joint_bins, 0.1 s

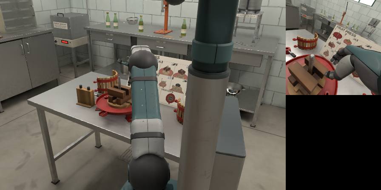R joints 70 44 66 24 30, 349 -702 190, 36 -9 -93, -7 -100 7, 37, tips 15 21 125, 21 73 126, 4 73 125. Torso joints 518. Base. Camera -59 474 716, 25 -86 -44, -96 -28 1

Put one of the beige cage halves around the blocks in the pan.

130 129 123 140 101 99 128 128 128 128 128 128 128 128 128 128 128 128 128
